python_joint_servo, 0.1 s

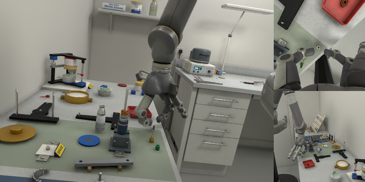R joints 29 35 5 128 -24 21 107, 424 -183 893, -2 -5 -100, -50 -87 5, 27, tips 0 -26 158, 30 124 157, 0 24 160, -30 125 157. Torso joints 852. Camera 293 502 1181, 28 -92 -26, -94 -32 13
arm.servo_j([0.511, 0.607, 0.088, 2.235, -0.424, 0.368, 1.876])
arm.gripper.move(0.027)
arm.move_thumb(0.000, -0.026, 0.158)
arm.move_index(0.030, 0.124, 0.157)
arm.move_middle(0.000, 0.024, 0.160)
arm.move_ring(-0.030, 0.125, 0.157)
torso.move(0.852)

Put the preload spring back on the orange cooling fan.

arm.servo_j([0.499, 0.644, 0.071, 2.226, -0.421, 0.336, 1.890])
arm.move_thumb(0.000, -0.026, 0.157)
arm.move_index(0.030, 0.125, 0.157)
arm.move_ring(-0.030, 0.124, 0.157)
